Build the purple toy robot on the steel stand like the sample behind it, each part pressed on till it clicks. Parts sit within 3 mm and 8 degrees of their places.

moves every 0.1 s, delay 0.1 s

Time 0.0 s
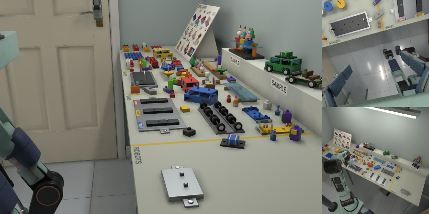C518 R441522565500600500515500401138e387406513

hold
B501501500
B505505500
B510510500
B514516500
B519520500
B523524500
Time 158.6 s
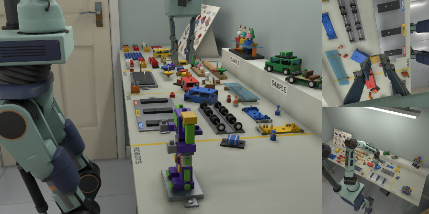C518 R511548515500600501401500484029e454418545

R496492434500533500500e515507482
R496491434500533501500e518509482
R496491434499533500500
R496492435499533500500
R496492435499533500500
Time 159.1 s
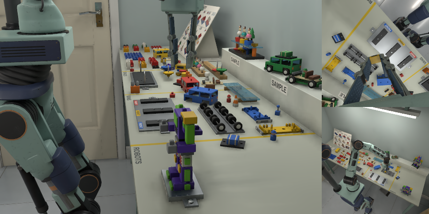C518 R510543479500600501411499546029e463422534

R496492435499532500500
R496491434499533500500
R496491434500532500500
R496492435500530500500
R496492435499527500500e515525460
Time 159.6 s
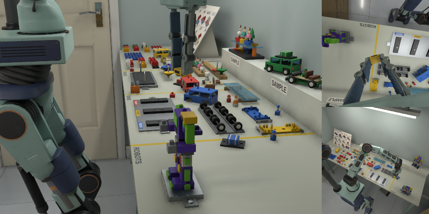C518 R508538442499600502455498589029e475432517

R496493437499521499500e511525458
R496497437499516499500
R496504442499510499500
R498513463499505499500
R500519483
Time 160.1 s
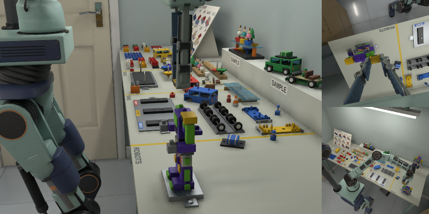C518 R506537409500600502485498599029e480447491

R501513496
R500504500499500500500
hold
hold
hold
R500501500
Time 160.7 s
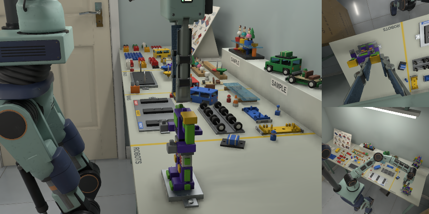C518 R506542407500600501486499599029e480451488

R500503500
R500505500
R500505500
R500504500
hold
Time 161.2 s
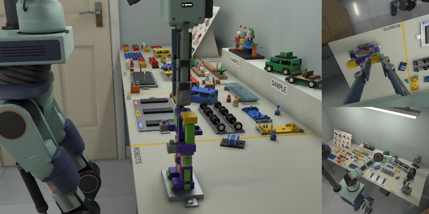C518 R506544407500600501486499599029e481451487

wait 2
R500501500
R500503500
R500505500
R500506500
R500507500
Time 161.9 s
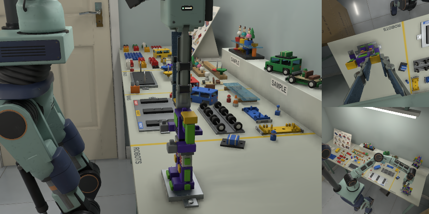C518 R506545407500600501486499599029e481452487

R500509500
R500509500
hold
hold
R501505499
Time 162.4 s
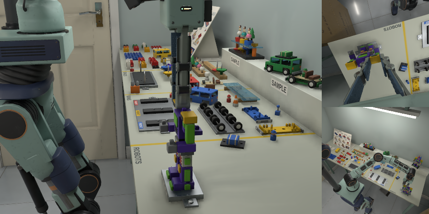C518 R506545407500600500486500599029e481452487

R501501499501500500510
R500501500
R500501500
hold
R500498499
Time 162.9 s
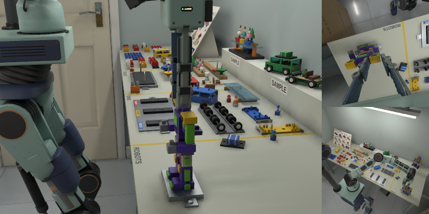C518 R506545407500600501486499599039e481452487

R500487500
R502476505500498500486
R510478522500492500500
R518488539500485500500e503485532
R523499548500473501500
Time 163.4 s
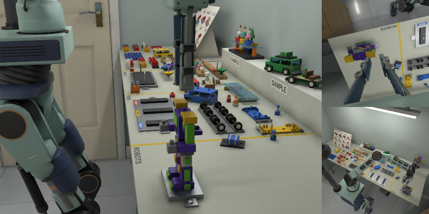C518 R509537414501600501478499598025e480447491

R523507549500462501500
R521510547500456500500
R520509545500454500500
R520509543500455500500
R520509542501455501500
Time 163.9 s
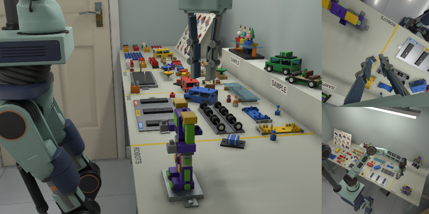C518 R520541440500600500417500555025e479439508

R519509542501455501500e497493516
R519509542500454500500e497493516
R519509543500454500500e496494514
R520509543501454500500e496495511
R520509542501454500500e498497509
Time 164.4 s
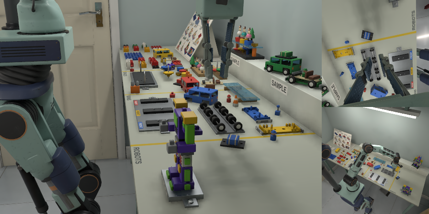C518 R531546463499600499404499472025e477434517

R520509542500454500500
R519509543500455500500
R520509544501454500500
R520509543501454500500
R520510542501454500500
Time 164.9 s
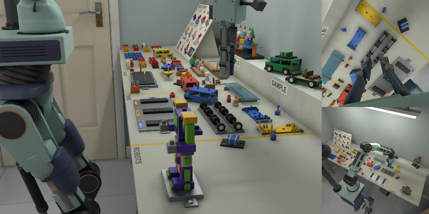C518 R541551487499600500461499408025e476434522

R520511545501455500500
R521514546500457500500
R518524541500466500500
R515532535501476500500
R509532520501487499500
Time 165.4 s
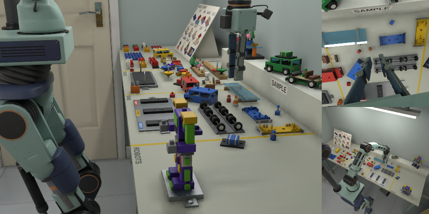C518 R551560511499600500534500406025e480439526

R504524507500495499500
R500513500
R500504500
hold
hold
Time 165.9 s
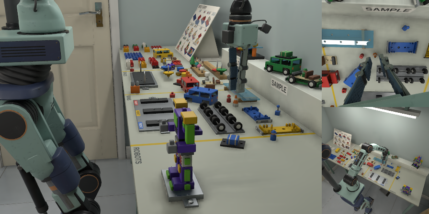C518 R553569514500600500542500409025e485446527

R499508500500502500500e502504503
R499516500500504500500e505509503
R499522500500503500500e507513501
R500523499e508514500
R500520500
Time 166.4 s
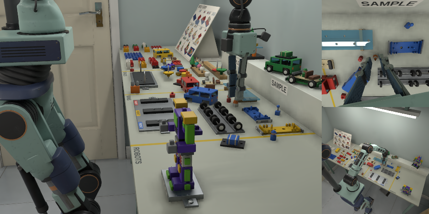C518 R552576514500600500538500408025e487449528

R500513500
R500506500
hold
hold
R500499500500501500482
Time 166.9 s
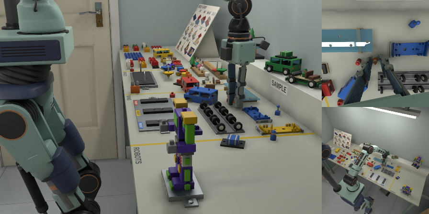C518 R552581514500600500538500408025e489453528

hold
R500500500
hold
hold
hold
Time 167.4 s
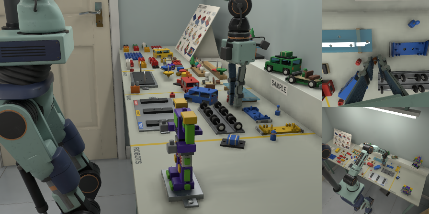C518 R552581514500600500538500407014e489453528

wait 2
R500484500
R500467498
R496452490
R490449479
R484459463501501501500
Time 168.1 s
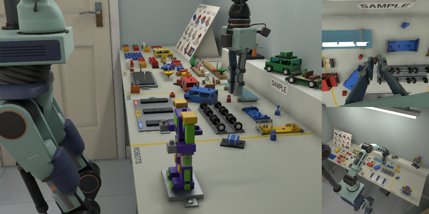C518 R552569512500600499538499407014e484445527

R479474449501502501500
R476483442500503500500
R475485440500504500500
R475487440500504501500e490492476
R476488441500504501500
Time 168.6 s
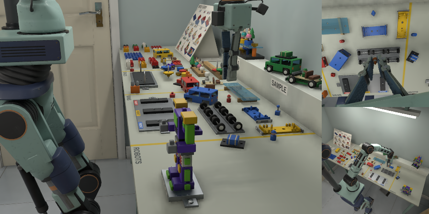C518 R541553485501600501534500406014e475433514

R476487441499504500500
R475487441499504500500
R475487441499504500500
R476487442500504500500
R476487442500503500500
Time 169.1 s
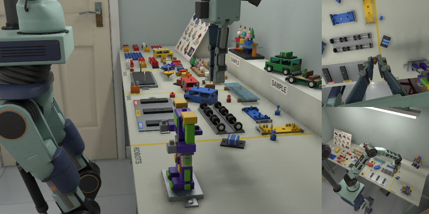C518 R528546453500600500526500404014e469430499

R476488441500503500500
R475488441499504501500
R475488442499504500500
R475487441499504500500
R475488442500504500500
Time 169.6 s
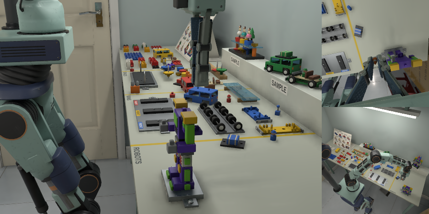C518 R515539420500600500520500402014e465434483

R476493442500503500500
R477501443499503500500
R481518453
R486533467499501500500
R494535483e503523487
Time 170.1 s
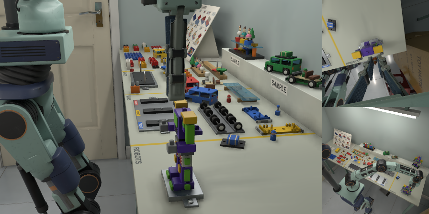C518 R502539389500600501514501401014e460448463

R499528495e505513496
R501515501e504504500
Re501500501
hold
hold
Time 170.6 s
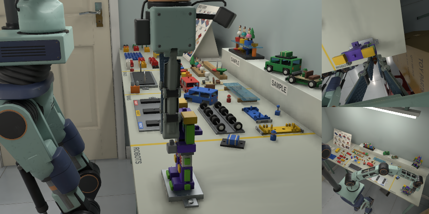C518 R501551385500600500514500401014e462455459

hold
R501502500
R501503500500501500500
R501505500
R500505501
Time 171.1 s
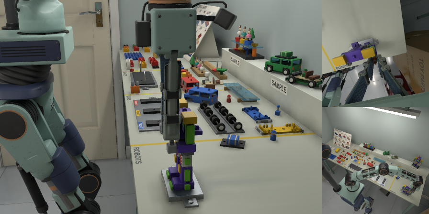C518 R501552385500600500513500401014e462455459

R500504500
hold
R500501500
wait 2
R500501500
R500504500
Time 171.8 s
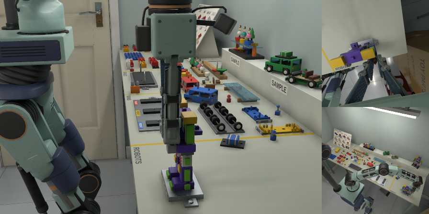C518 R501553385500600500513500401014e462456459

R500506500
R500506500
R500507501
R500509501
R500510501
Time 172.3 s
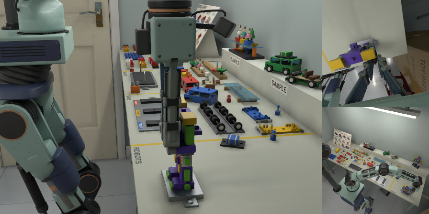C518 R501555385500600499513499401014e462457459

hold
hold
R501505502
R501501502501500500511
R501501501
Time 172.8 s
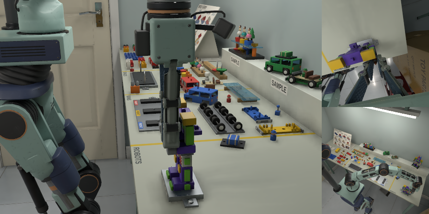C518 R501555385500600499513499401014e462457459

R500501501
hold
R500497500
R500485500
R500470501
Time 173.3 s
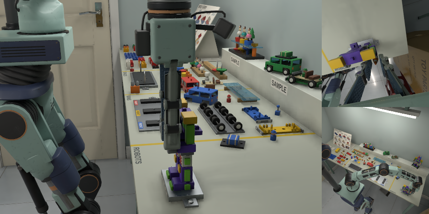C518 R501555385500600500513500401025e462456459

R500461508
R500464519
R501477538
R501491555e501458542
R500499563500499500500e499460545
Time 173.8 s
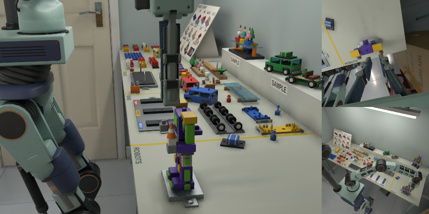C518 R501538394501600500513500401025e460442468

R500502563501498500500
R499504563501498500500
R500504564501498500500
R500504566501497500500
R500504564501497500500
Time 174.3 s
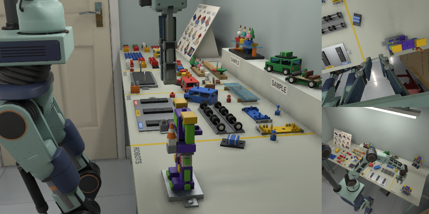C518 R500539429502600500516499401025e456423491

R499504563501497500500
R500503562501497499500
R500504564501497499500
R500504563501497500500
R500504564502497500500
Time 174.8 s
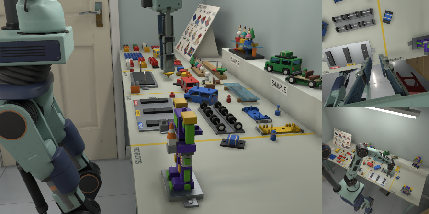C518 R500541464504600500521499402025e447413507

R501503563502497499500
R500503564501497499500
R500503562501497499500
R500503563501497499500
R501503564501497499500
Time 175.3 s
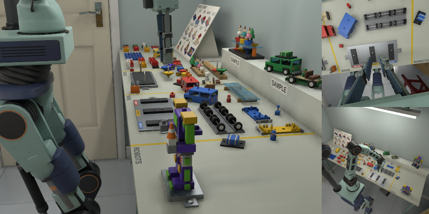C518 R499543499505600501527499404025e440408519

R500504564501497499500
R500504563501497499500
R500503565502496499500
R500503563502496499500
R501503563501497499500e503504524
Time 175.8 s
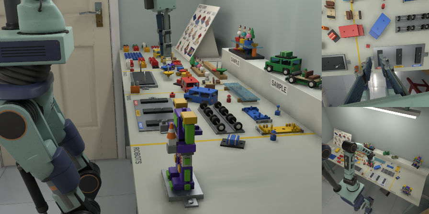C518 R499545535507600502533499406025e438408529

R501504564501497499500e504506527
R500504564501497499500
R500503563501497499500
R500503563502497499500
R500504565502497499500
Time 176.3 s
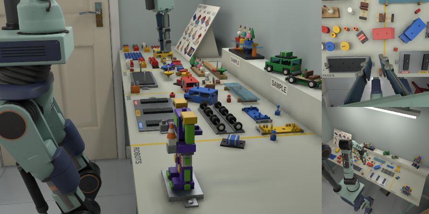C518 R499547569509600502538499408025e440411544

R500504563501497499500
R500503565501496499500
R500503563501496499500
R500503563502497499500
R501504563502497498500
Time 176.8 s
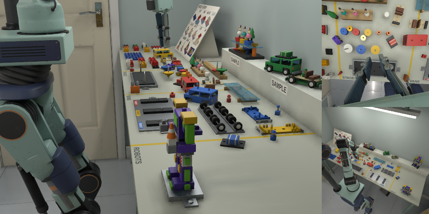C518 R498549605510599504544499410025e442419561

R501504563501497498500
R500503565501497499500
R500503563501497499500
R500504564502497499500
R500504564502498499500
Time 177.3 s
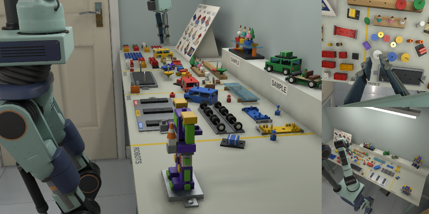C518 R498550640511599505549499413025e444433579

R500504564501498499500
R500507562
R501517556501499499500
R501526545502499499500
R501527527
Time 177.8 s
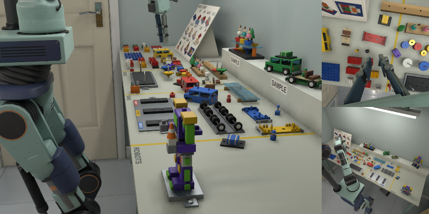C518 R497555673511599506551499414025e446461596

R501525512
R502514503
R502505501
hold
hold
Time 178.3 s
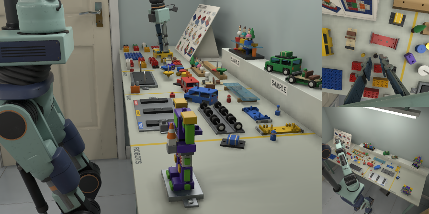C518 R497565680512599507552500414025e448475600

R500510500
R500521500
R500528500
R500529500
R500523500
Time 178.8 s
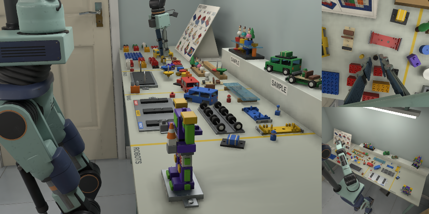C518 R497573680512599507552500414025e448480601

R500517499
R501508500
hold
hold
R499499500500499500483
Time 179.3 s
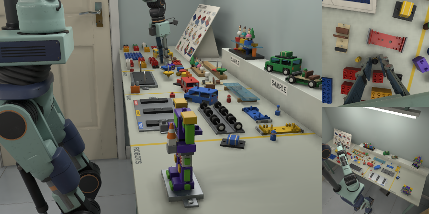C518 R497581680512599508552500414025e449485601

hold
R500500500
hold
hold
hold
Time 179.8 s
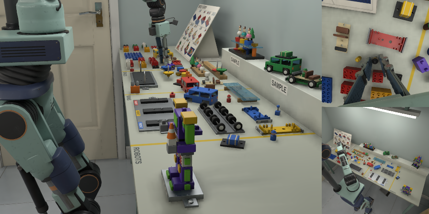C518 R497581680512599508552500415024e449485601

hold
hold
hold
hold
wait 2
R500484500
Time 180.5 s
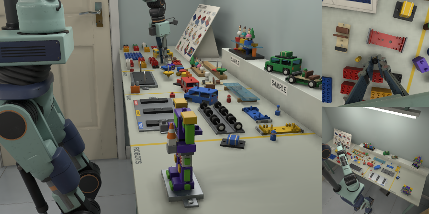C518 R497581680512599508552500415014e449485601

R500467499
R500452490
R500453478499501500500
R500463463
R499480450e492441477
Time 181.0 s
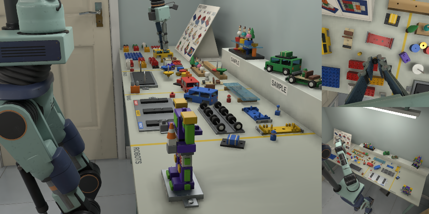C518 R497561674513599508552500415014e447466598

R499490442499501501500
R499494437499502501500
R499496433499503500500
R499496434499503500500
R498496434499503501500
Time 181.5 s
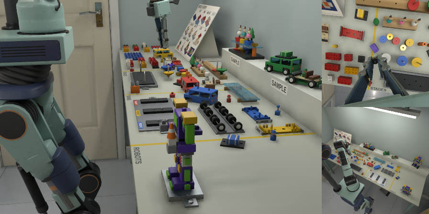C518 R497556641513599508549501413014e444436582

R499496435499504501500
R499497433498504501500
R499496434498503501500
R499496435499503501500
R499495435499504500500
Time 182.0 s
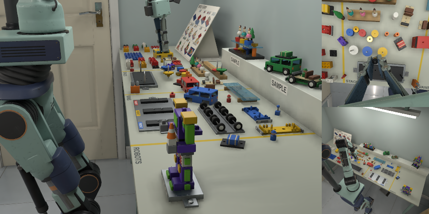C518 R497553605513599507544501410014e443420563

R499495434499504500500
R499496435499503500500
R499496435499503501500
R499495437499504501500
R499495435499504500500
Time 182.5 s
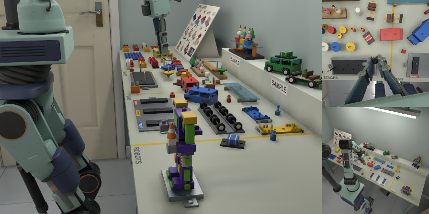C518 R497550569514599506538501407014e440411544

R500495436499503500500
R499495434499503500500
R499496435499504500500
R499496436499504500500
R500495434499504501500
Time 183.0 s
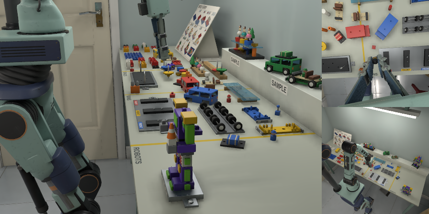C518 R497548533515599505532500405014e436407527

R499496435499503501500
R499496434499503500500
R499495434499504500500
R500495435499504500500
R500496435499503500500
